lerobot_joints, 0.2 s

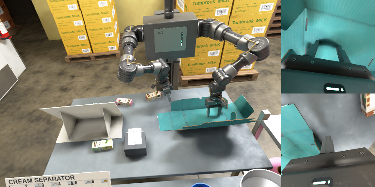R joints 81 8 -109 129 -70 -35 113, 346 -24 832, 18 27 -95, -98 -3 -19, 0. L joints 91 31 -125 111 -55 -21 -12, 481 243 796, 18 1 -98, 4 -100 0, 59. Torso joints 732. Base. Camera 1298 -145 1685, -77 -7 -63, -1 100 -9
{"right_j1.pos": 81.2, "right_j2.pos": 7.7, "right_j3.pos": -108.5, "right_j4.pos": 128.8, "right_j5.pos": -70.2, "right_j6.pos": -35.5, "right_j7.pos": 113.1, "right_grip.pos": 0, "left_j1.pos": 91.0, "left_j2.pos": 31.5, "left_j3.pos": -124.8, "left_j4.pos": 110.9, "left_j5.pos": -55.1, "left_j6.pos": -20.5, "left_j7.pos": -12.4, "left_grip.pos": 53, "t1.pos": 731.6, "forward.pos": 0.0, "left.pos": 0.0, "turn_left.pos": 0.0}

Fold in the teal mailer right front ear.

{"right_j1.pos": 81.3, "right_j2.pos": 7.9, "right_j3.pos": -108.2, "right_j4.pos": 128.2, "right_j5.pos": -69.9, "right_j6.pos": -34.9, "right_j7.pos": 112.3, "right_grip.pos": 0, "left_j1.pos": 89.9, "left_j2.pos": 31.2, "left_j3.pos": -125.3, "left_j4.pos": 109.5, "left_j5.pos": -54.3, "left_j6.pos": -20.9, "left_j7.pos": -13.9, "left_grip.pos": 54, "t1.pos": 730.7, "forward.pos": 0.0, "left.pos": 0.0, "turn_left.pos": 0.0}
